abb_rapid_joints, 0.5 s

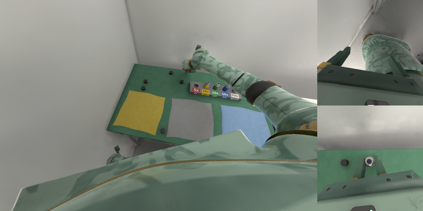R joints 50 40 -51 77 50 -70 -115, 636 -349 835, 57 -13 -81, -22 -98 0, 27. L joints -21 1 -12 91 15 -75 35, 178 183 559, 0 1 -100, 0 -100 -1, 110. Torso joints 334. Base. Camera 131 -16 1351, 46 -12 -88, -24 -97 0
T_ROB_R: MoveAbsJ [50.0,40.2,-51.2,77.0,50.4,-69.6,-114.8], vmax, fine, tool0;
T_ROB_R: g_MoveTo 26.9;
T_ROB_L: MoveAbsJ [-20.9,1.4,-12.5,90.6,15.3,-74.5,35.0], vmax, fine, tool0;
T_ROB_L: g_MoveTo 110.0;
Set_torso [333.9];
Set_base [0.0,0.0,0.0];

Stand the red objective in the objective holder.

T_ROB_R: MoveAbsJ [42.2,51.8,-48.6,100.8,53.0,-84.3,-94.9], vmax, fine, tool0;
T_ROB_R: g_MoveTo 19.3;
